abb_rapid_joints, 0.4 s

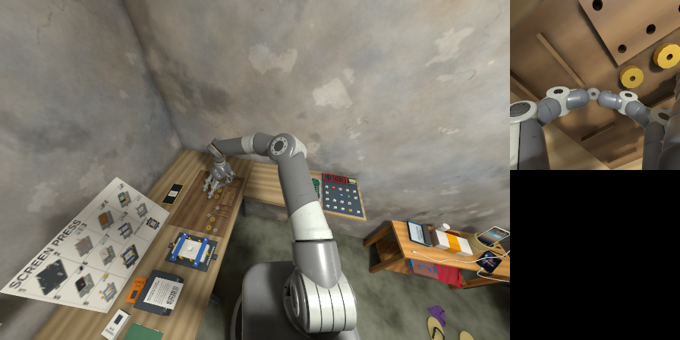R joints 0 70 50 73 -71 71 -91, 651 314 11, -3 4 -100, -59 81 5, 10, tips 0 -19 158, 30 111 168, 0 14 160, -30 110 168. Torso joints 763. Base. Camera 19 153 831, 67 -3 -74, -5 -100 0
MoveAbsJ [0.4,69.9,49.6,73.1,-71.5,70.9,-91.4], vmax, fine, tool0;
g_MoveTo 10.1;
Set_thumb [0.0,-19.5,158.3];
Set_index [30.3,111.0,168.0];
Set_middle [0.0,13.9,160.3];
Set_ring [-30.3,110.1,168.1];
Set_torso [762.9];
Set_base [0.0,0.0,0.0];

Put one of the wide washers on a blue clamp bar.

MoveAbsJ [1.1,64.9,51.4,77.1,-70.7,73.2,-89.9], vmax, fine, tool0;
g_MoveTo 0.0;
Set_thumb [0.0,-16.1,156.8];
Set_index [30.3,105.2,171.4];
Set_middle [0.0,9.2,157.5];
Set_ring [-30.3,101.0,173.3];
